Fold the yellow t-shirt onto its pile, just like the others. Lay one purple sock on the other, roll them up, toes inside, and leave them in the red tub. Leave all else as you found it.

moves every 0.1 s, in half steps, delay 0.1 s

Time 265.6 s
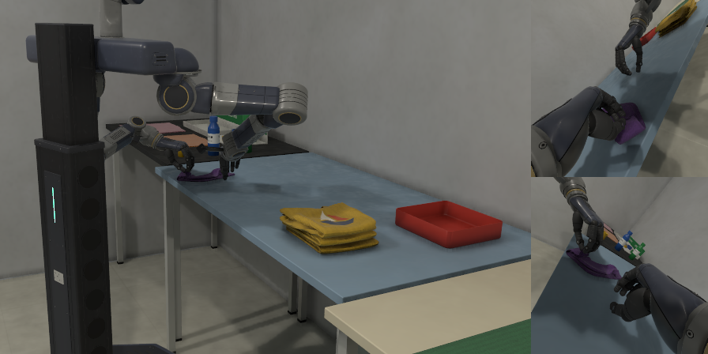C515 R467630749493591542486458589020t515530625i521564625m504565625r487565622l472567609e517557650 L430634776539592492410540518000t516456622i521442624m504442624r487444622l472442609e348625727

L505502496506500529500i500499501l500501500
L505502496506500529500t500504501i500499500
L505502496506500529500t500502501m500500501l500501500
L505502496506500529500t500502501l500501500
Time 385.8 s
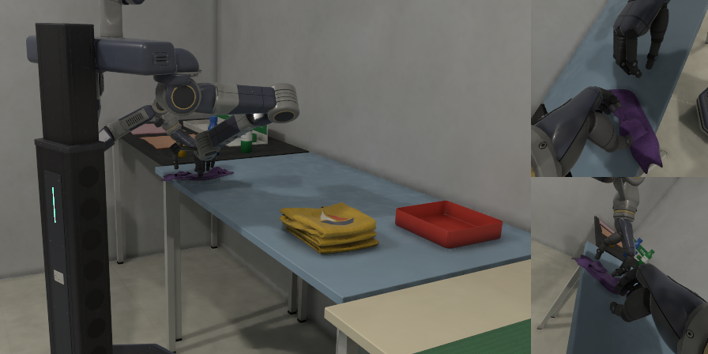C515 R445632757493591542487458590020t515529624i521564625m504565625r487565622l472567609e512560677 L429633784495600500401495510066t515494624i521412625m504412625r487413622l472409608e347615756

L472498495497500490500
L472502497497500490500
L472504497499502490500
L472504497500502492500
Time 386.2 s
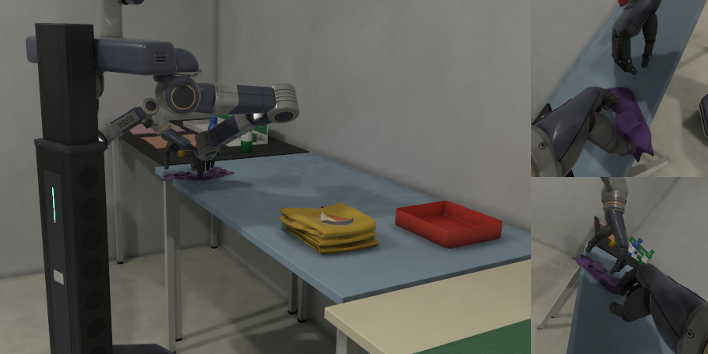C515 R445632757493591542487458590020t515529624i521564625m504565625r487565622l472567609e512560677 L423633783503600499401504511085t515503624i521403625m504403625r487403621l473406607e344618748

L479506498500500492500
L483508499499500490500
L485510498497500490500
L487514499498500492500
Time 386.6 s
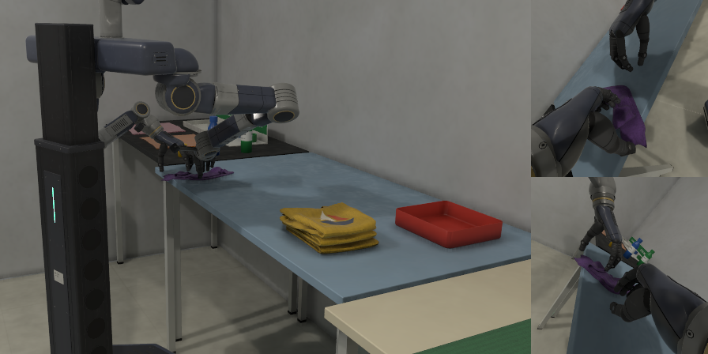C515 R445632757493591542487458590020t515529624i521564625m504565625r487565622l472567609e512560677 L419635783511599499401511511085t515503624i521403625m504403625r487403621l473406607e343621740

L489516499499500490500
L491516498499500490500
L496514499499500490500
L498514499499498488500
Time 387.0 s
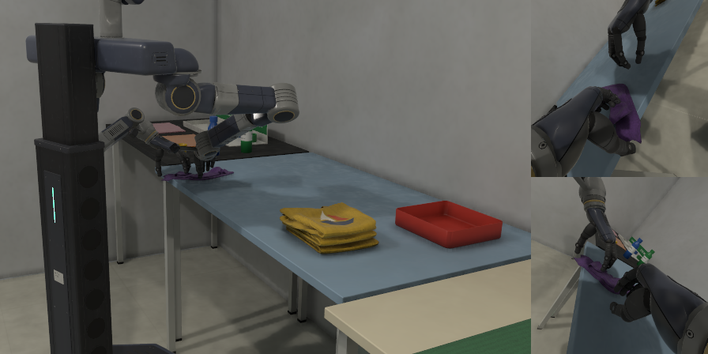C515 R445632757493591542487458590020t515529624i521564625m504565625r487565622l472567609e512560677 L417638783519598498402519511085t515503624i521403625m504403625r487403621l473406607e344624733

L498514499499498488500
L499514498499500488500
L499508498500500492500
hold
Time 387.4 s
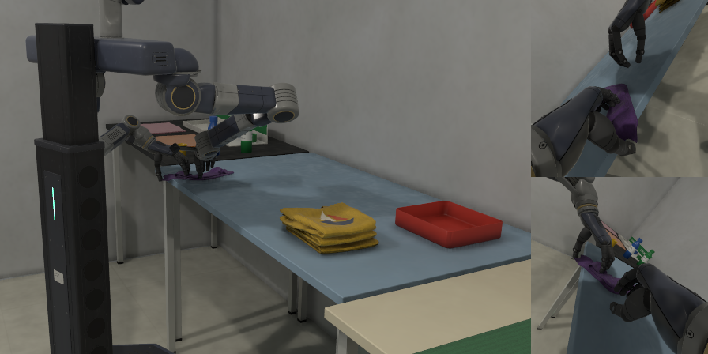C515 R445632757493591542487458590020t515529624i521564625m504565625r487565622l472567609e512560677 L417642783528596497404528510085t515503624i521403625m504403625r487403621l473406607e347625727

hold
L501500498499500496500t500494500i500504500m500505500r500505500l500505502
L503502497500498494500t500486500i500512500m500513500r500513500l500506502
L504502499500496494500t500486500i500512500r500513500
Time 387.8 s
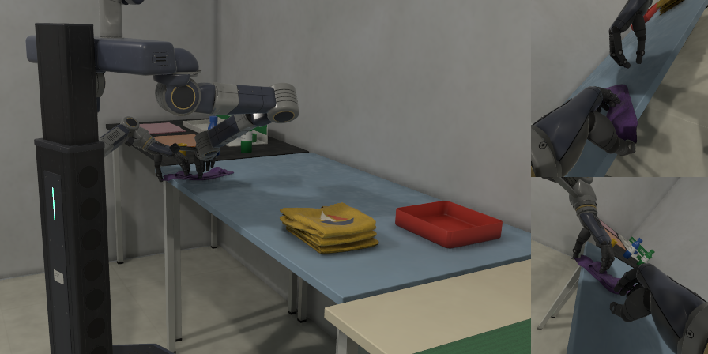C515 R445632757493591542487458590020t515529624i521564625m504565625r487565622l472567609e512560677 L418642783530595497405530510080t515500624i521405625m504406625r487405621l473409608e348625726

L503500497t500494500i500512500m500511500r500511500l499505500
L503498497500498500500t500495500i500505500m500505500l499504500
L503494497501498502500t500499500i500501500m500500501r500504500l500505500
L503492497501498512500t500494500i500501500m499500500r500503500l500504500
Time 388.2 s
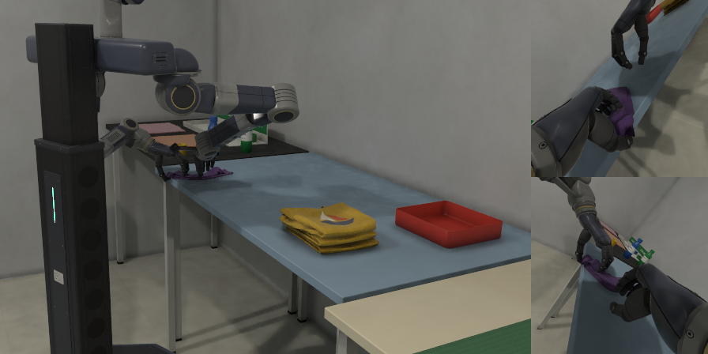C515 R445632757493591542487457590020t515529624i521564625m504565625r487565622l472567609e512560677 L419641783532595498406532508057t515489624i521417625m504417625r487419621l472415609e349626723

L502490499502500522500t500499500i500502500m500503500r501500500l500501500
L502490499502500529500t500497500m500502500r500502500l500503500e469486554
L501490498502500529500t500501500m500502500r500498500l500498500e472482562
L503490497502500529500m500502500e482480561
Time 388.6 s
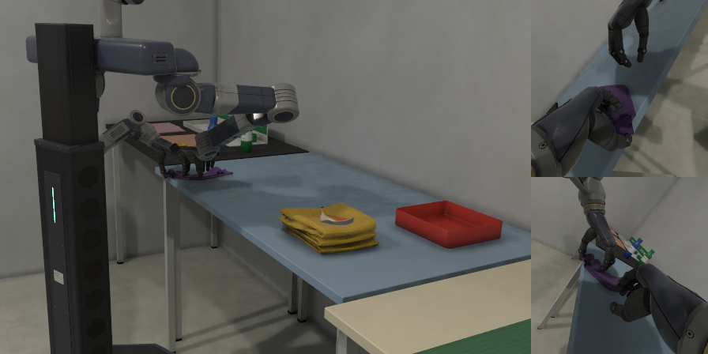C515 R445632757493591542487458590020t515529624i521564625m504565625r487565622l472567609e512560677 L419640783515599499401515507053t515486624i521418625m504418625r488420621l472419609e345624731

L506490498501500527500r500498500
L508490498503500526500
L510492497503500526500
L513490496503500524500
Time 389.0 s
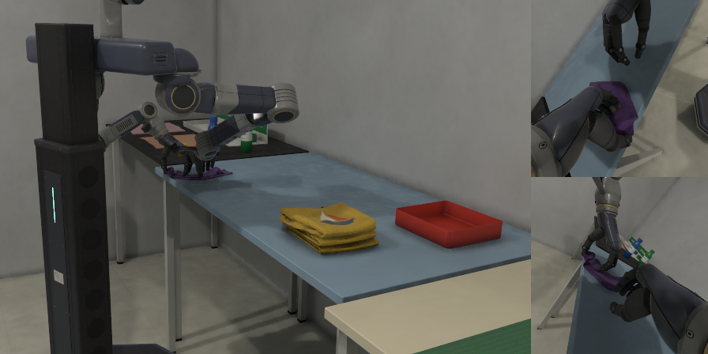C515 R445632757493591542487458590020t515529624i521564625m504565625r487565622l472567609e512560677 L420638783494600500400494507053t515487624i521419625m504419625r487419621l472416609e343620744

L514490498502500522500
L508494498500500515500
Lm500499500
hold
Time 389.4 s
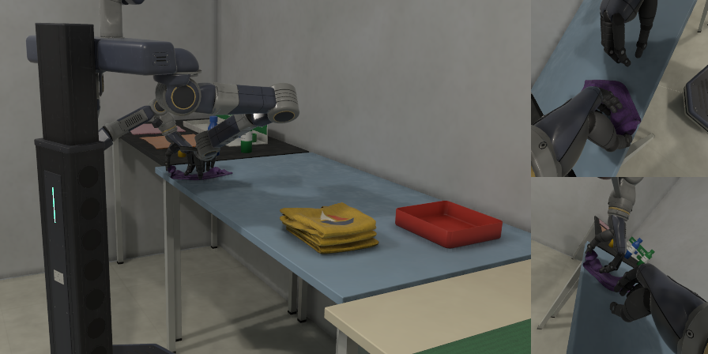C515 R445632757493591542487458590020t515529624i521564625m504565625r487565622l472567609e512560677 L422636783480598501402480507053t515487624i521419625m504420625r487419621l472416609e345615755

hold
L498494499t500496500i500504500m500504500r500504500l500504500
L496490499t500495500i500505500r500505500
L498488499t500495500i500505500m500505500r500505500l500504500
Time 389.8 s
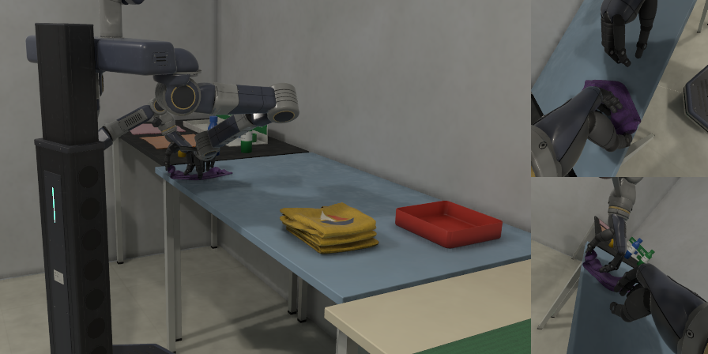C515 R445632757493591542487458590020t515529624i521564625m504565625r487565622l472567609e512560677 L421635783481598501402481507050t515486624i521421625m504421625r487420621l472419609e345614755

L499488498t500498500i500501500m500500501r500506500l500506500
L501488498t501494500i500503500m500501500r500505500l500506500
L503488497t500499500i500501500
L507490496t500495499i500504499m500503499r500503500l500503500
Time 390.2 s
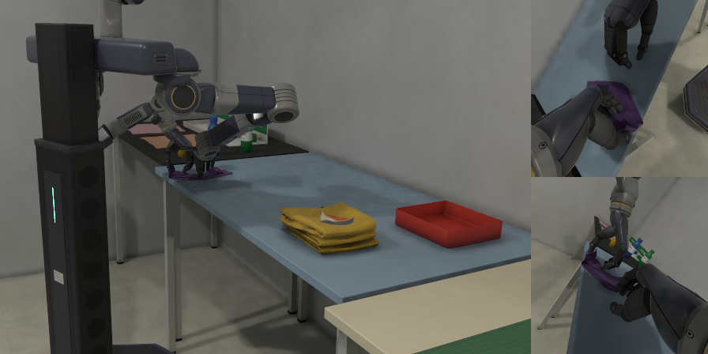C515 R445632757493591542487458590020t515529624i521564625m504565625r487565622l472567609e512560677 L421633783481598501402481507041t515481624i521425625m504423625r487427621l472425609e346614757

L510492497t500501500i501500500m500501500r500497500l500497500
L512496497m500501500
L513498496i500499501
L514498498501500498500
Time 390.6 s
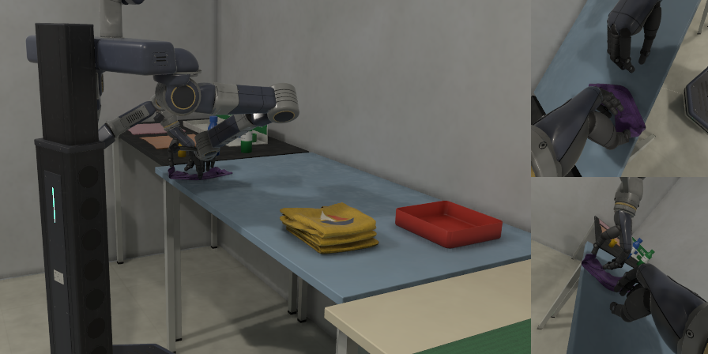C515 R445632757493591542487458590020t515529624i521564625m504565625r487565622l472567609e512560677 L424632782481598501402481507040t515480624i522426625m504425625r487425621l472423609e347613759

L514496498501500496500
L515498496500500494500
L515500496500500494500
L513504496500500494500
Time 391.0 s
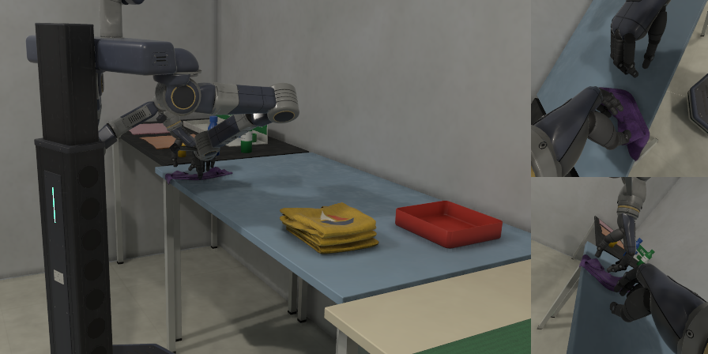C515 R445632757493591542487458590020t515529624i521564625m504565625r487565622l472567609e512560677 L428632782484599501402484507040t515481624i521426626m504425625r487425621l472423609e348613759

L512504499500500492500
L510506497500500492500
L510506497499500490500
L508506498499500488500
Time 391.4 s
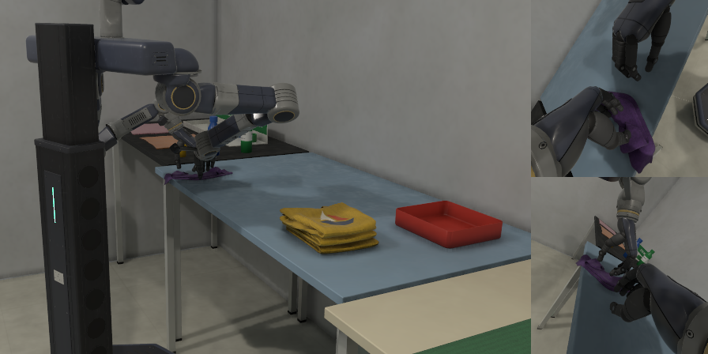C515 R445632757493591542487458590020t515529624i521564625m504565625r487565622l472567609e512560677 L431633782490599501401490507040t515481624i521426626m504425625r487425621l472423609e349614757

L504506499499500488500
L499508498499500490500
L498508499501498489500
L496508499501500487500
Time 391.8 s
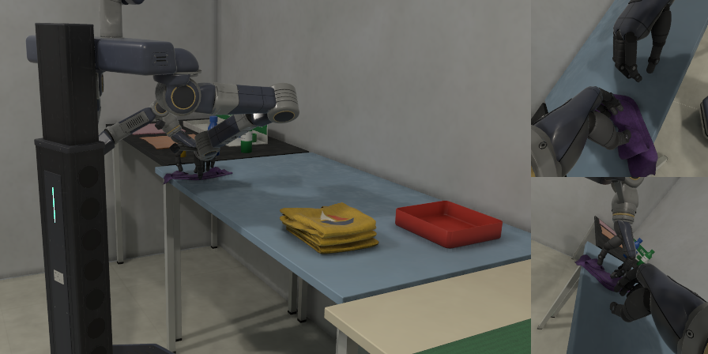C515 R445632757493591542487458590020t515529624i521564625m504565625r487565622l472567609e512560677 L432635782498600500400498507040t515481624i521426626m504425625r487425621l472423609e348617752

L494506500499500488500
L496504499
hold
hold
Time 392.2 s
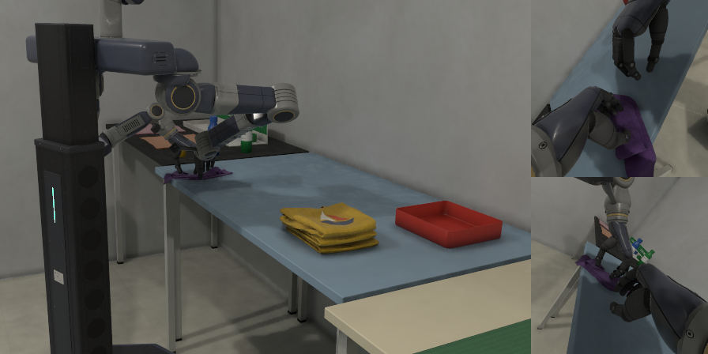C515 R445632757493591542487458590020t515529624i521564625m504565625r487565622l472567609e512560677 L431636782505600499400505507040t515481624i521426626m504425625r487425621l472423609e347619747

hold
hold
L497504497501500496500
L498508499500500494500
L499506498499500496500
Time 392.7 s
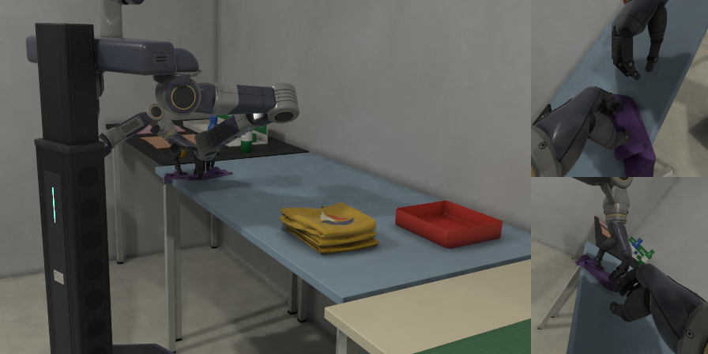C515 R445632757493591542487458590020t515529624i521564625m504565625r487565622l472567609e512560677 L431637782507600500400507507040t515481624i521426626m504425625r487425621l472423609e347620745

L503504497499500498500e497498503
L508502498
L510500497
L512498497t500501500
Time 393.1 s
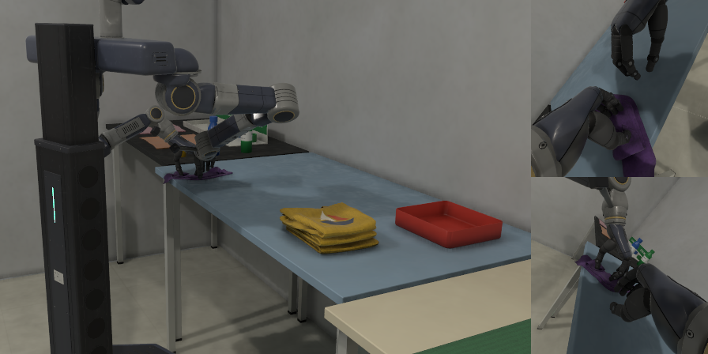C515 R445632757493591542487458590020t515529624i521564625m504565625r487565622l472567609e512560677 L432638782508600499401508507040t515481624i521426626m504425625r487425621l472423609e346620745

L510498497
L506496498
L501490498
L499482498
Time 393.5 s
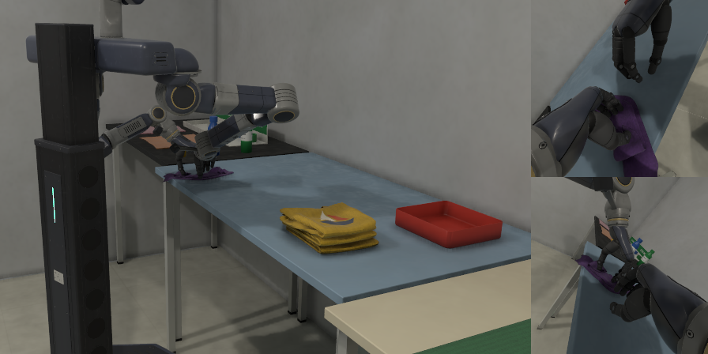C515 R445632757493591542487458590020t515529624i521564625m504565625r487565622l472567609e512560677 L434637782508600499401508507041t515482624i521426626m504425625r487425621l472423609e347620746

L499476498
L498484499
L498494499
L499498498
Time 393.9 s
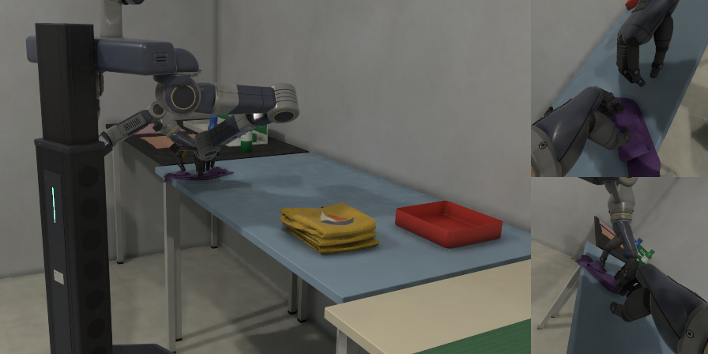C515 R445632757493591542487458590020t515529624i521564625m504565625r487565622l472567609e512560677 L434634781508600499401508507041t515482624i521426626m504425625r487425621l472423609e347619748

hold
L496498499
L480496502500502500500
L463492502499504498500
L457492504499504498500
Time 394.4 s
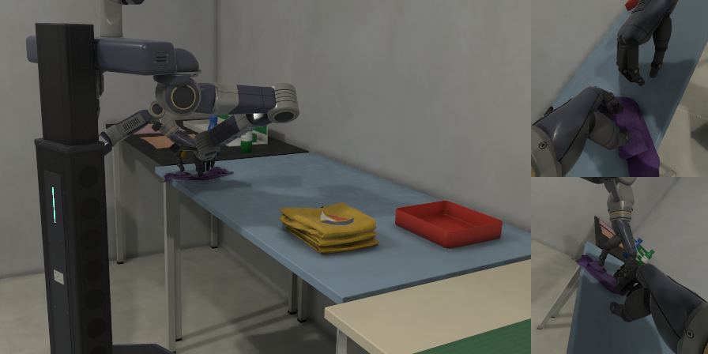C515 R445632757493591542487458590020t515529624i521564625m504565625r487565622l472567609e512560677 L432633782508600499401508508041t515482624i521426626m504425625r487425621l472423609e347619748

L455494504499504498500
L455496504499504498500
L455500504501504496500
L454502505500504494500
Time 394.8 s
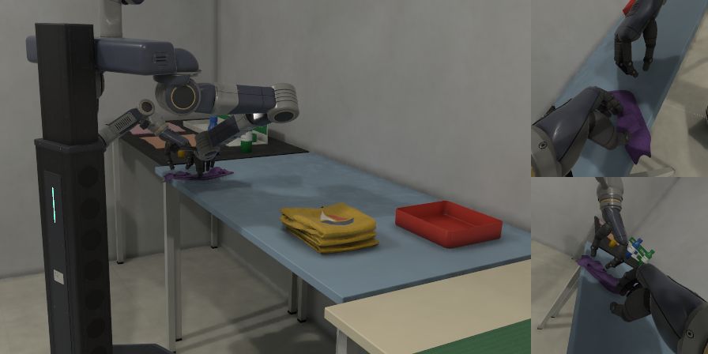C515 R445632757493591542487458590020t515529624i521564625m504565625r487565622l472567609e512560677 L423632783510599498401510510041t515482624i521426626m504425625r487425621l472423609e344620743

L454502505498504492500
L457504504497504490500
L464508504498504486500
L470510504497502482500
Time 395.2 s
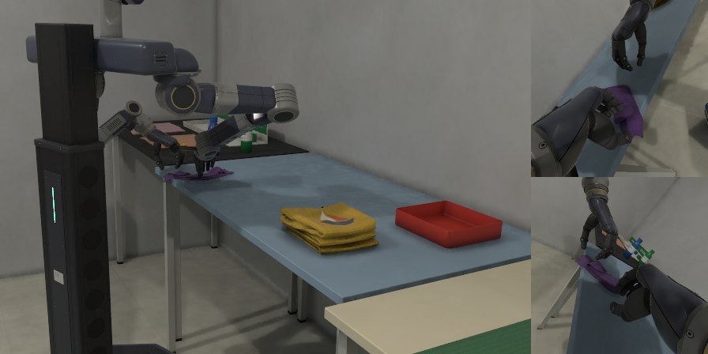C515 R445632757493591542487458590020t515529624i521564625m504565625r487565622l472567609e512560677 L413633784517599497402517513041t515482624i521426626m504425625r487425621l472423609e343622736

L475510501496502478500e502508470
L480514502497502474500
L484518502496502470500
L490518501495502468500
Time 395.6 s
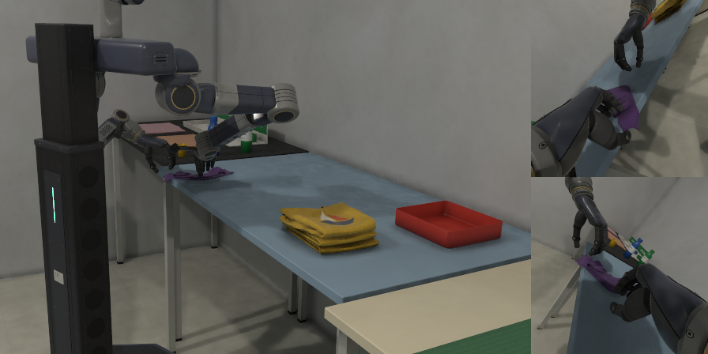C515 R445632757493591542487458590020t515529624i521564625m504565625r487565622l472567609e512560677 L408636785534594495407534515041t515482624i521426626m504425625r487425621l472423609e344624728

L494516500493500469500
L496518499494500471500
L497520497496500472500
L498518499497500474500
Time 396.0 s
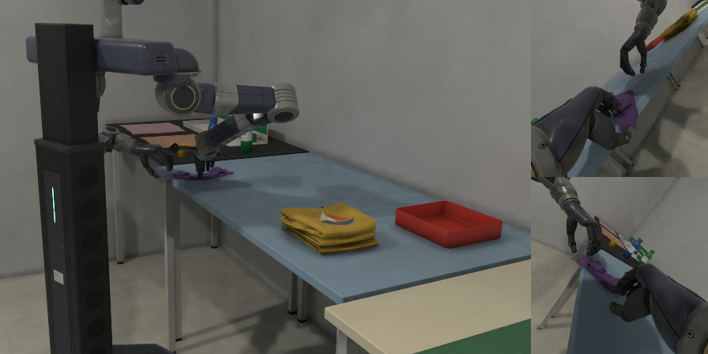C515 R445632757493591542487458590020t515529624i521564625m504565625r487565622l472567609e512560677 L407639785555583491418556513041t515482624i521426626m504425625r487425621l472423609e348626724

L499518498495500476500
L499518498496500478500
L499516498497500480500
L501514498497500482500
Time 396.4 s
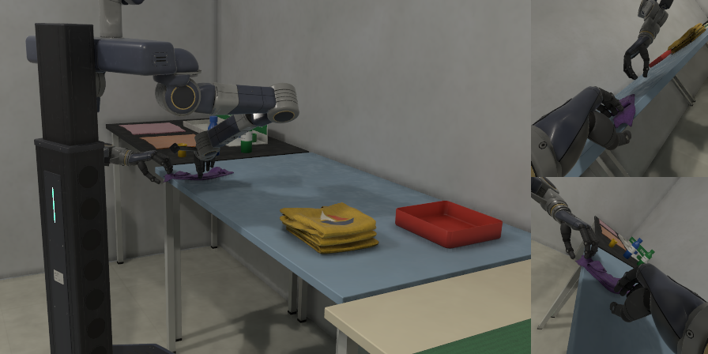C515 R445632757493591542487458590020t515529624i521564625m504565625r487565622l472567609e512560677 L408643785570570489431571511041t515482624i521426626m504425625r487425621l472423609e349626722

L501512498498500486500
L499506498500500492500
hold
hold
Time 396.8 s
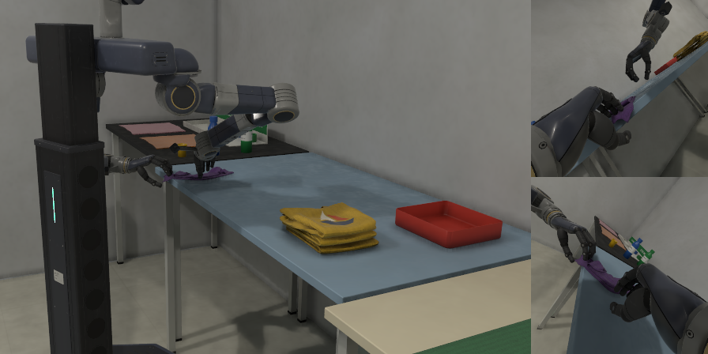C515 R445632757493591542487458590020t515529624i521564625m504565625r487565622l472567609e512560677 L408645785578562488439579510041t515482624i521426626m504425625r487425621l472423609e349626723

L503492497t500496500i500506499m500504500r500504500l500504500
L505486496t500495500i500507499r500505500
L506486498m500505500r500505500l500505500
L506488498t500496500i500504500m500505500r500505500l500505500
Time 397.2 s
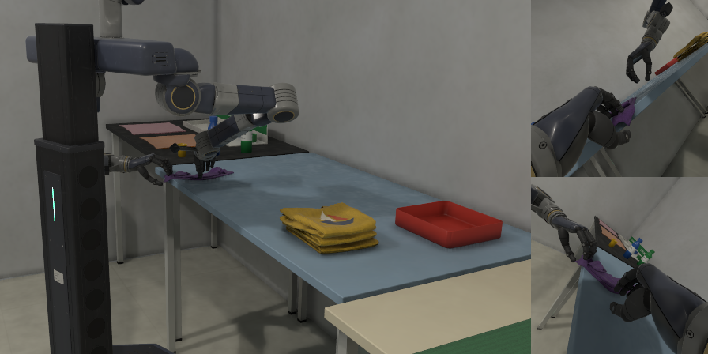C515 R445632757493591542487458590020t515529624i521564625m504565625r487565622l472567609e512560677 L409644785578562488439579510035t515479624i521430625m504428625r487428621l472426609e349626723

L505490496t500497500i500503500r500505500l500505500
L503492497t500497500i500503500m500504500r500505500l500505500
L504492499t500496500i500504500m500504500r500505500l500505500
L506492498t500496500i500504500m500504500r500505500l500506500
